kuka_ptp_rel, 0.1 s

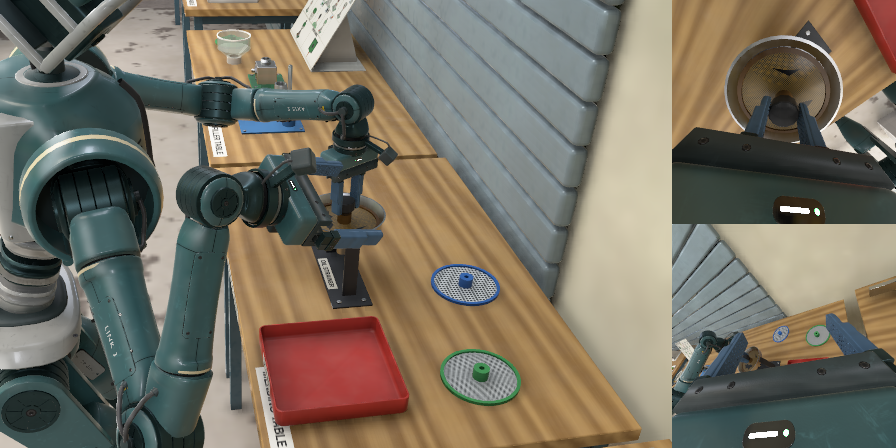R joints 5 49 56 144 -101 89 34, 356 -364 430, 94 20 -29, 9 -93 -35, 110. L joints 71 12 -62 71 -116 105 161, 540 57 166, 0 0 -100, -94 -35 0, 37. Torso joints 406. Base. Camera -26 -1186 941, 35 78 -52, 93 -37 6

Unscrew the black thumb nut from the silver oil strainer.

L: GRIP(25.8)
